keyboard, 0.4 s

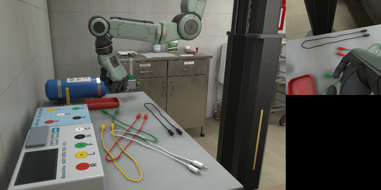R -136 269 1008, -35 82 45, 77 53 -36, 10, tips 23 36 129, 24 77 131, 8 53 89, -13 48 80. Base. Camera 385, 0 29 96, 100 0 0

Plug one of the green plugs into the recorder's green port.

> d2 f23 w1 i4 q12 l10
